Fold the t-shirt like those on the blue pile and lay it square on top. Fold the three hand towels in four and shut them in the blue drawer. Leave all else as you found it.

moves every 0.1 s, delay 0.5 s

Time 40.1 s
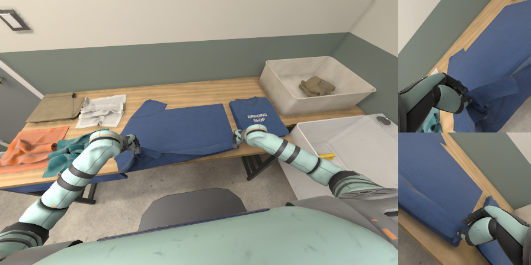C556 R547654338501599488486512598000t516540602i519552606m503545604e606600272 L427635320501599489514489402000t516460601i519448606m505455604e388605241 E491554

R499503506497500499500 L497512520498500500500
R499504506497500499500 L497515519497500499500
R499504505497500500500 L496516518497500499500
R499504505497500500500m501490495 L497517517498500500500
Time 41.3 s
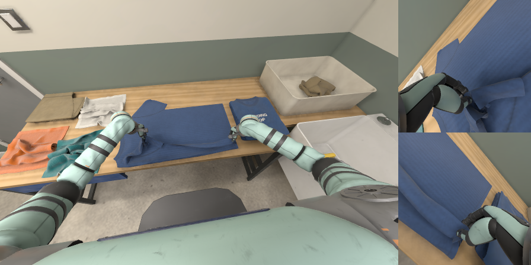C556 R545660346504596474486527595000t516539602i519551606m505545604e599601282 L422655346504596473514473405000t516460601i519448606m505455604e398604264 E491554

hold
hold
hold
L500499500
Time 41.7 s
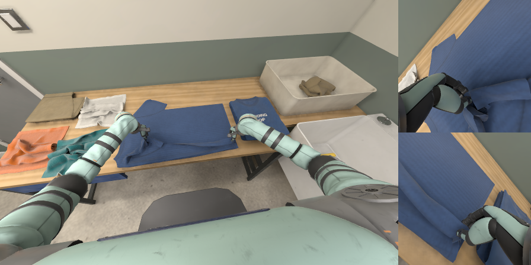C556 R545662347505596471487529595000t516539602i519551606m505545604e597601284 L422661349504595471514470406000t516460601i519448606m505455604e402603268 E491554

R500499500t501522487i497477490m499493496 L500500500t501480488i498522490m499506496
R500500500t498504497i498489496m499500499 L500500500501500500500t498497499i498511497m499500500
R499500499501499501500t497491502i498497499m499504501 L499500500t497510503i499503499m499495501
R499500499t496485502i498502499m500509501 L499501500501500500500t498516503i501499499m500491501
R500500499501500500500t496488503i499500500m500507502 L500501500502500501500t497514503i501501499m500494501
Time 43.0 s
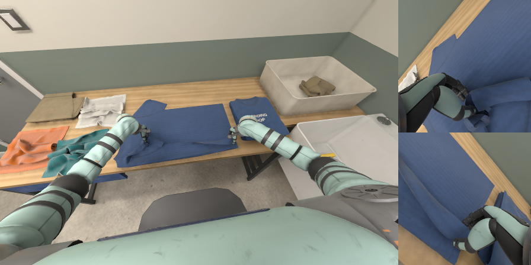C556 R545663348504596474485527595020t512523605i518555605m503556606e597602283 L421663350504596474514474405019t512477604i518446605m503445605e403603269 E491554

hold
hold
hold
R499499503502500501500 L499499503502500500500
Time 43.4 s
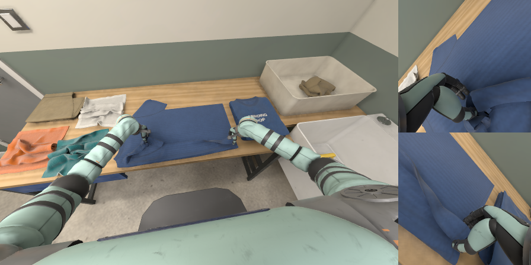C556 R545664348504597475485525596029t513519605i518561605m503561605e597602282 L421664351504597475514475404028t512481604i518440605m503440605e403604268 E491554

R499499508503500501500 L499500507504500501500
R498500512504500500500 L499500511505500501500
R498501515505500500500 L498500514506500501500
R498500516505500501500 L498500516506500501500
R497499516506500501500 L498500516506500501500
R498499516506501501500 L497499515507500501500
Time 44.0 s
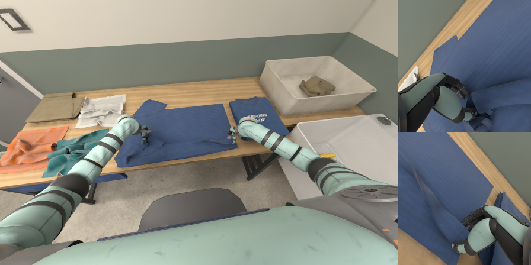C556 R545664349503597477485524596031t512518605i518561605m503561606e596602282 L421664352503597477514477404030t512482604i518439605m503439605e403604269 E491554

R498499516506501501500 L497498515507500501500
R497498516506500501500 L497498515507500501500
R497497516506500501500 L498498516507500501500
R498496516506500500500 L498497516507500501500
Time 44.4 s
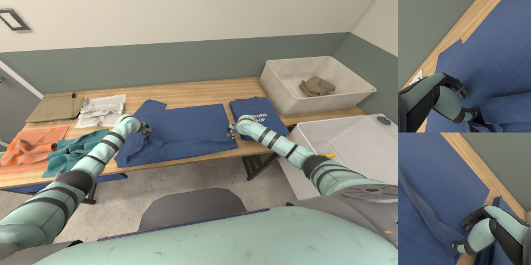C556 R544665356502599483485517597031t512518605i518561605m503561606e594603284 L420665359502599485514485402030t512482604i518439605m503439605e405603271 E491554

R498496515506500500500 L497497514507500501500
R497496512505500501500 L498497512506500501500
R498497508503500501500 L499497508504500500500
R500497504 L499497503502500500500
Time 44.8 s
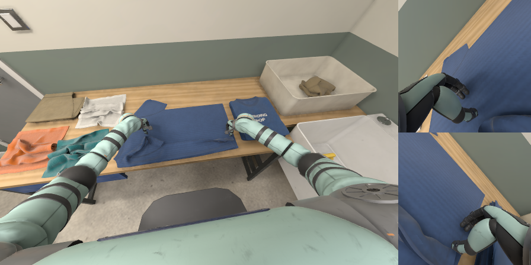C556 R543665364501600492485508599031t512518605i518561605m503561606e591603287 L419665367500600495515495401030t512482604i518439605m503439605e408601275 E491554

R500498500501500500500
L500498499
hold
R500498498t500501500i500499500m500499500
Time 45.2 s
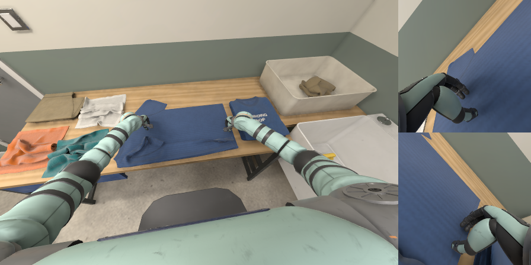C556 R542664371500600499485501599031t512518605i518561605m503561606e588603289 L418664373499600504515504401030t512482604i518439605m503439605e410600278 E491554

R500494495 L501492496
R501490491t500502500i500498500m500497500 L501486492t500501500i500499500m500499500
R501487486t501507499i500496499m500498499 L502481487499500500500
R501485482t500502500i500498500m500497500 L503478482
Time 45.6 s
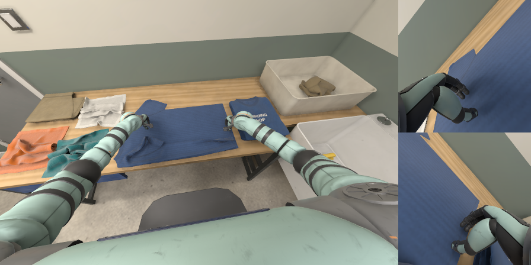C556 R542664372500600500485500599031t512518605i518561605m503561606e588603289 L418664374499600505514505401030t512482604i518439605m503439605e411599279 E491554

R502488478t501507499i500496499m500497499 L503480478499500500500
R502493476t501515495i500490497m500494498 L503484475t500501500i500499500m500499500
R502497476t499500500i500499500m500499500e512500487 L504488473498500499500
R503499475t500508498i500495499m500497499 L504492471e488505480
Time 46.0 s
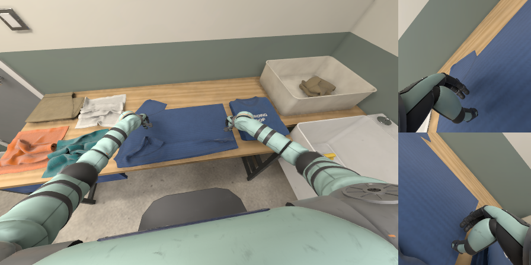C556 R542661369500600500485500599028t512519605i518560605m503560606e589603288 L418660372499600505514505401031t512482604i518439605m503439605e409600276 E491554

R502502475t499494502i500504502m500500501 L504495470t501501500e489505478
R502504475t500499500i500501500 L505497469498500500500t501502500i500499500m500499500e491507478
R503505476t501510497i500493498m500496499 L504498470e493507479
R503505477t500500501i500497500m500497500 L504499472t500501500e495506480
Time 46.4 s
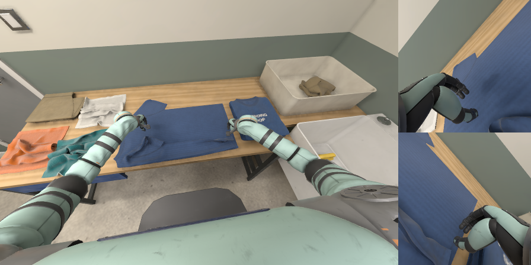C556 R543658360500600501485499599012t514529602i518552604m503555604e595604282 L420652362499600504515504401032t512483604i518438605m503438605e402604268 E491554

R502504482i500499501 L503499477499500499500
R501503487t500495502i500504502m500501501 L502500483
R500501493t501511496i500494498m500496499 L501500491499500500500
R500500497t500502500i500499500m500499500
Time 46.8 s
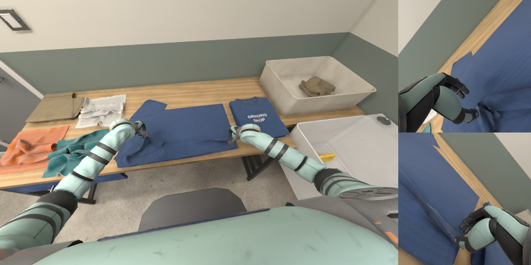C556 R544659349500600501485499599014t513527603i518554605m503555605e600604274 L422651349499600502515502401034t513484604i518437605m503437605e397606258 E491554

Rt501513496i499491497m500496499
Rt499493502i500503501m500501501
Rt499493502i500503501 L501499499
R500499499 L500503499501500500500
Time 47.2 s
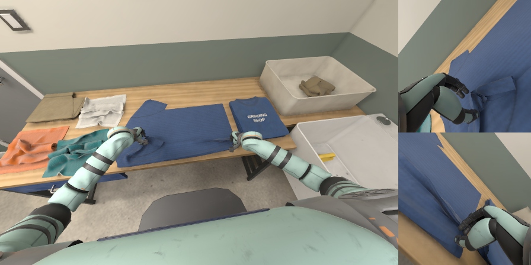C556 R545661343500600501485499599011t513529604i518552605m503552605e602605269 L423651341500600501515501401036t513485604i518437605m503436605e395609250 E491554

R499501500 L500507499502500500500
R499503501499500499500 L501511500502500500500
R499503501 L501513501503500500500
R499503501 L500514501503500501500
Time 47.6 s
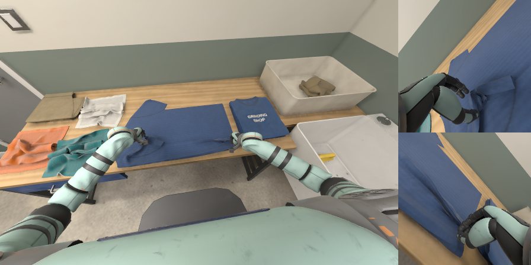C556 R545662342500600500485500599001t513535602i517548604m503550604e602605268 L423651341500600500515500401036t513485604i518437605m503436605e395609250 E491554

R499503501 L500514500503500501500
R499503501 L501514500503500500500
R499503501 L501514500503500500500
R499502501 L500511500503500501500
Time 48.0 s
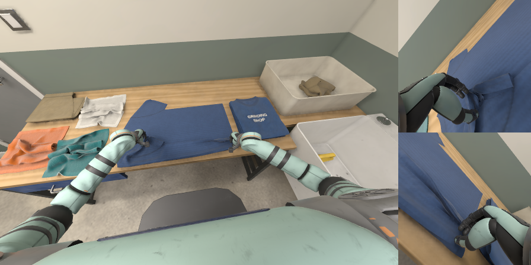C556 R545663343500600499485501599010t512528604i518551605m503551605e601606269 L423655341500600503515503401036t513485604i518437605m503436605e396610249 E491554

R499501500 L500508500
L500505500501500500500
hold
hold
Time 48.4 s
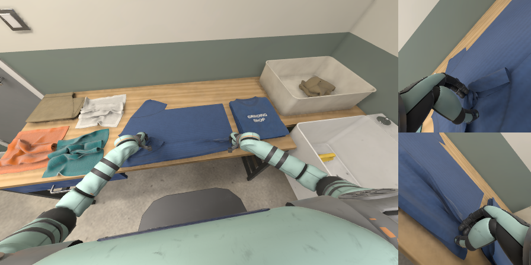C556 R544665343500600499485501599010t512528604i518551605m503551605e600607269 L424662342499600507515507401036t513485604i518437605m503436605e398611248 E491554

hold
hold
R500499503 Lt500496500i500502500m500501500
R499499506 Lt501487498i499507499m500504499
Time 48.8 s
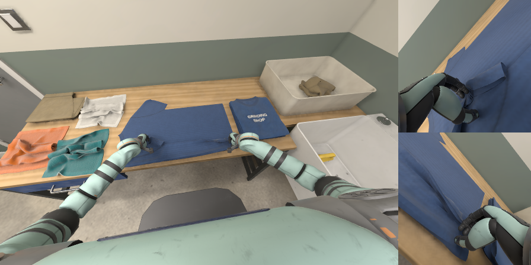C556 R544666344500600499485501599010t512528604i518551605m503551605e599607269 L424666342498600509515510402036t513485604i518437605m503437605e400612247 E491554

R499499509 Lt502475493i499516496m500508498
R498498511 Lt504464484i499524492m501513496
R498498513 Lt504468484i499522491m501514496
R498499514 Lt502484493i500513496m500510498
R498499514 Lt498520508i501492504m500495503
R498499514 Lt499513507i502496503m500495504
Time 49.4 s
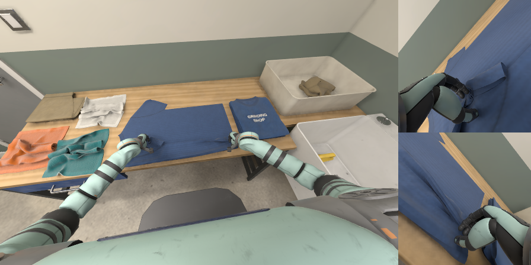C556 R544666345500600499485501599010t512528604i518551605m503551605e599607271 L424666342498600510515510402031t513482604i518439605m503438605e400612247 E491554

R498498514 Lt499517507i500495503
R498498514i500500501 Lt500506503i500499501m500500502
R498499514 Lt501496499i500502499m499500500
R498499514501500500500 Lt502480493i500512496m500505498
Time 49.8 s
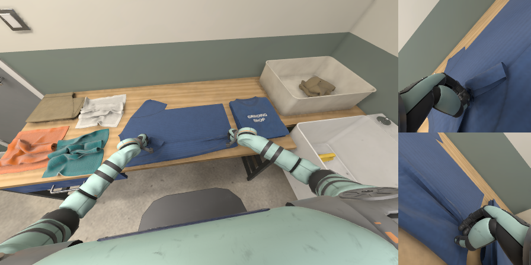C556 R543666351500600499485501599010t512528604i518551605m503551605e596607275 L424666342498600509515510402000t514457596i516452602m504451601e400612247 E491554

R498499514 Lt504468484i499520491m500510495
R498498514 Lt505467480i499522489m501512495
R498498513 Lt504475484
R498498512i500501499
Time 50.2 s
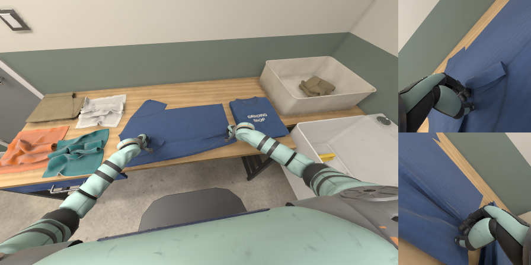C556 R542666358500600499485501599010t512528604i518551605m503551605e593606280 L424666342498600509515510402013t513473604i518447605m504447605e400612247 E491554

R499499509 Li499519490m500506498
R499499507 Lt506479486
Li499520490
Lt506478485m500506497
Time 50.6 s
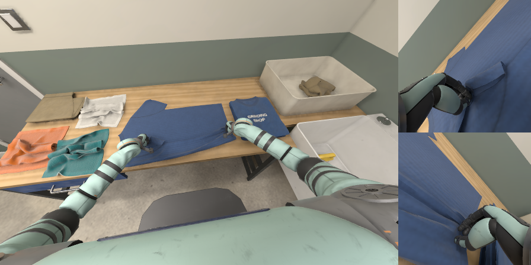C556 R541666364500600500485500599010t512528604i517550606m503551605e590605285 L424666342498600509515510402000t512456598i518454603m504454602e400612247 E491554

Ri500500501 Li499521489m500507497
Lt506478485
Ri501500501
Lm501507497
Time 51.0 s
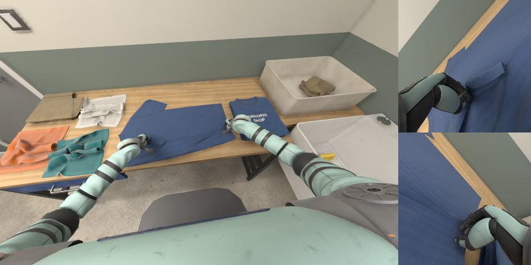C556 R540666369500600500485500599010t512528604i517550605m503551605e587604288 L424666342498600509515510402000t512455599i517455603m504456602e400612247 E491554

Lt507478484
Ri500501500
Rt501504499i499497499m500499500 Lm502508496
Rt502513496i499491497m500496499 Li498519489
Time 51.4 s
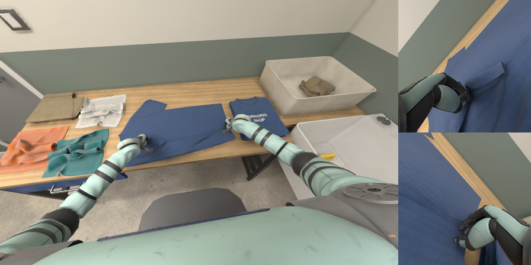C556 R540666369500600500485500599010t512528604i517550605m503551605e587604288 L424666342498600509515510402000t511454599i518457603m503456602e400612247 E491554

Rt502521492i499486494m500493497
Rt502521491i499486494m500493497 Lt506479485
Rt504524486i499483491m501491496
Rt500493503i500503502m500502502
Rt502500500i500498499m500501501
Rt501491504i500503501m500503502
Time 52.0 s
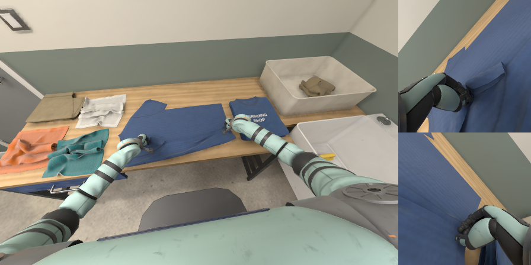C556 R540666369500600500485500599000t513534603i517545604m503549605e587604288 L424666342498600509515510402000t512452598i518458603m504457602e400612247 E491554

Rt501504499i500496498m500499500
Rt500496502i500501501m500500501
Rt500501501i500498501m500496501
hold
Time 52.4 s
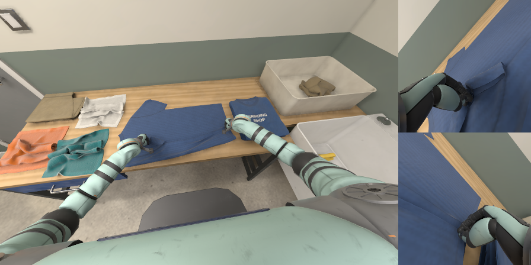C556 R540666369500600500485500599000t512538602i517546605m504545604e587604288 L424666342498600509515510402000t512451598i518458603m504457602e400612247 E491554

Rt500502501i500496500m500495500
Rt500504500i500495499m500494499
Rt500505500i500495499m500495500
Rt501506500i500495499
Rt501507499m500498499
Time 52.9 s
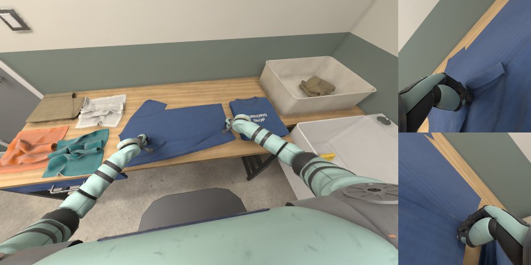C556 R540666369500600500485500599000t512535604i517545605m504544605e587604288 L424666342498600509515510402000t512451598i518458603m504457602e400612247 E491554

Rt502521491i498487494m501492495
Rt505536481i497477488m501487492
Rt507543472i495473483m501484490
R500497499t506539474i493477486 L500498500
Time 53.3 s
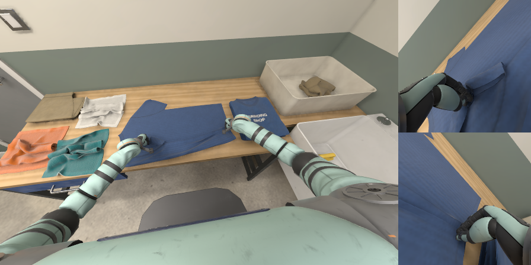C556 R540666369500600500485500599000t512535606i518543606m503540606e587604288 L424666342498600509515510402000t512451598i518458603m504457602e400612247 E491554

R501495497i495477485 L500495501499500500500
R501492495 L499493503498500499500
R501490493 L499492504497500499500
R502490492500500501500 L499491504497500500500
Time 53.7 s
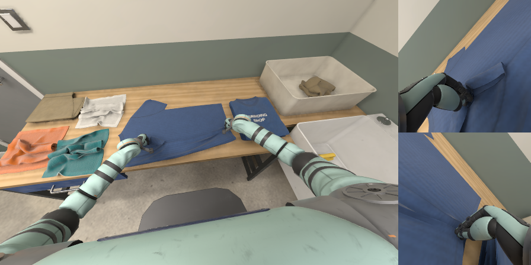C556 R540666369500600500485500599000t513541604i520538604m505539606e587604288 L424666342498600509515510402000t512451598i518458603m504457602e400612247 E491554

R502490492t508533476m502487491 L499490504496500500500m500507496
R502490493e508496498 L499491504496500499500
R502491494t508533477 L498492504497500499500
R501493495t501490503i500504502m500507502 L499494503498500500500
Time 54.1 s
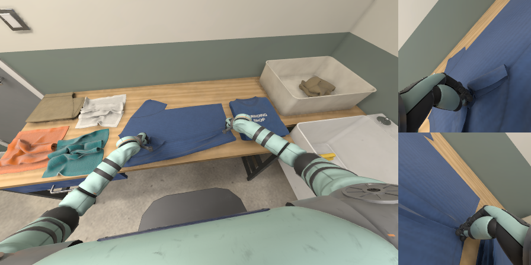C556 R541664368500600500485500599000t512545603i518538604m504537605e588604287 L423664343499600507515507401000t513451598i518458603m504457602e400612248 E491554

R500496497
L500497499
Rt502496501i499497499m500507503
Rt501499499i499495498m499506503
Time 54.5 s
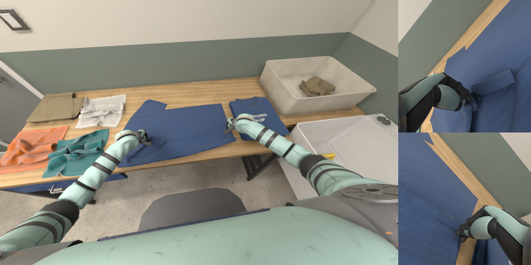C556 R541660365500600500485500599000t511549601i518537604m504532602e592603286 L423661345500600502515502401000t513451598i518458603m504457602e399610252 E491554

Rt500497500i500497499 Lt505482487i497518490m500507497
Rt500494501i501499500m499507504 Lt503488491i499513494m499504498
Rt499493501i501501500 Lt501494495i499509497m499501500
Rt499492502i501502501m498508505 Lt500501499i501504500m499499501
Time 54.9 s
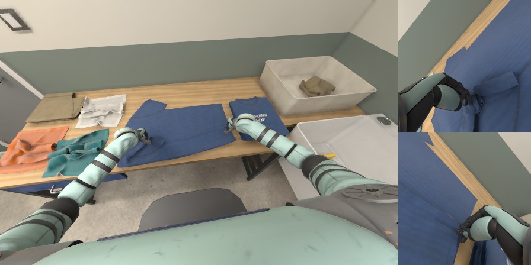C556 R542659364499600500485500599000t512546602i519541605m504533601e593603285 L423660346500600500515500401000t513451598i518458603m504457602e399609253 E491554

Rt498493501i501501500 Lt500508502i503499502m500496502
Rt498495501m498508505 Lt499510503i500496503m500495503
hold
Rt498496501 Lt498508502
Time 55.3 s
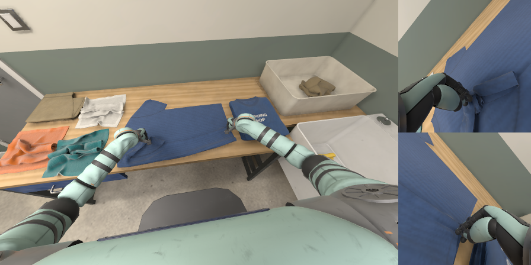C556 R542659364499600500485500599000t512545601i519540605m504533600e593603285 L423660346500600500515500401000t511451598i517458603m503457603e399609253 E491554

R500499500i502502501m497508506 L500499499i501499500
R499500503t497493501i502504501m497510506 L501500497502500500500t498507502i501498500m500498501
R498501507499500500500t497489502i502506502m497512506 L502500495503500500500t500509502i500496501m500498500
R497502510498500500500t496484502i502511503m497516505 L502501494504500501500t501509503m500498500
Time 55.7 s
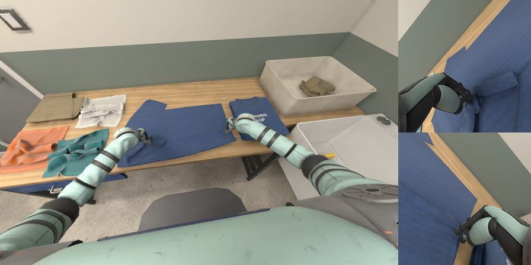C556 R542659364499600500485500599000t512544600i520539604m504532600e593603285 L423660346500600500515500401000t512456599i520455606m503457604e399609253 E491554

R496502512498500499500t496487502i502508502m497513506 L502502493505500501500t501509502i499495500m500496500
R496502512t495482503i502511502m496517506 L503501492505500501500t501506502i499497499
R496502512499500499500t496490502i501504501m498508503 L502501491505500501500t501504501i499497499m500497500
R497502512498500499500t499491501i499507501m499509500 L503502492505500500500t501504501i499496499m500496500
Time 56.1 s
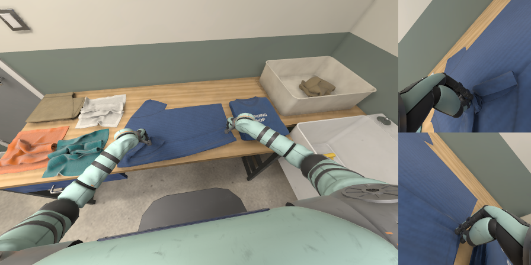C556 R541660365499600500486500599000t512544599i521539605m504532601e592603286 L423660345500600502515502401000t510463600i520454606m503453606e399610253 E491554

R497503511498500500500t501496501i498503500m500505500 L503502492505500500500
R497502510499500500500t502495501i497504499m501506499 L502501493504500501500t501503501i499497499m500497500
R498501508499500500500t502497502i499507500 L502500495503500501500e499501495
Ri499507500 L502500497502500500500
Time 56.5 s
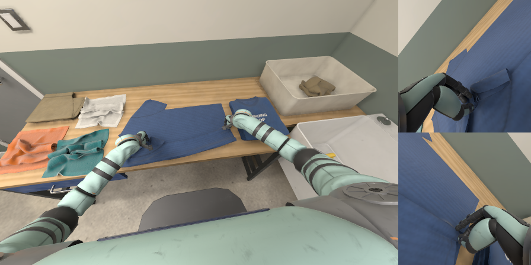C556 R540662371500600497485503599005t509530601i523549607m501546606e588602290 L424661343498600509515509402010t511472603i519449607m503449606e399612248 E491554

R499498500t502499501i499506499m502501500
L500498499
hold
Rt501500501i499500498
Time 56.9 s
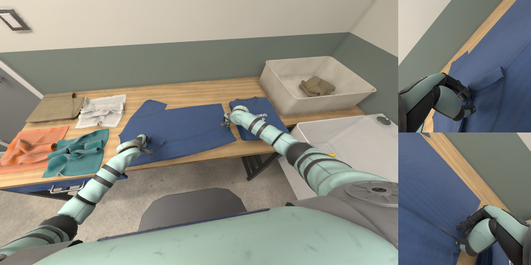C556 R539663376501600494486506599015t510524602i520551608m501553605e583601295 L425662340498599516515516402017t512476604i518446606m503446606e400614243 E491554

hold
R500499499t501501501i499498499 L500499499
R500501499 L500501500
R499503499 L500504501
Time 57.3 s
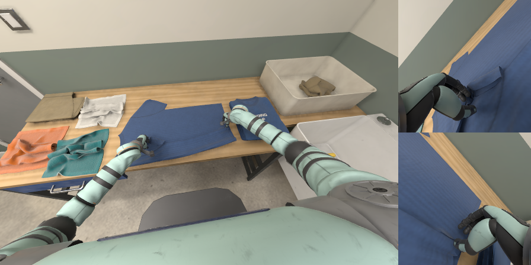C556 R538663377501600493486507599020t511523603i519556607m503555605e582600296 L425663340498599517515517403018t513476604i518445605m503445606e400613242 E491554

R499504499 L500504501
R499503499 L501503500
L501502500
R500499499
hold
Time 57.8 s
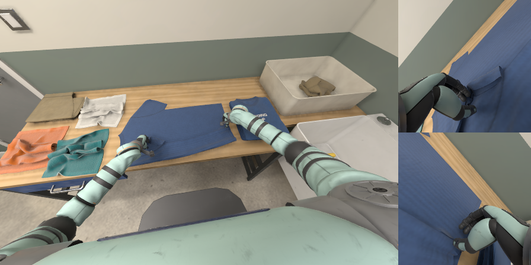C556 R538664377501600493486507599019t512523604i518555606m503555605e581600296 L425663340498599517515517403019t513476604i518445605m503445606e400613242 E491554

hold
R500500499 L500500499
R500501499 L500501499
R500502499 L500502499
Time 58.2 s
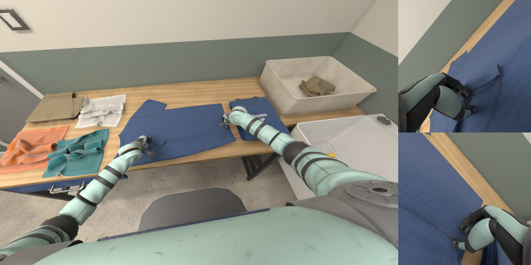C556 R538666376501600493486507599019t512524604i518555606m503555605e580601296 L426665340498599517515517403018t513476604i518445605m503445606e401614243 E491554

R500502499 L500502499
hold
hold
Lm501499499
Rt500498500i500502500m500502500 Lt500502500i500499500m501498499
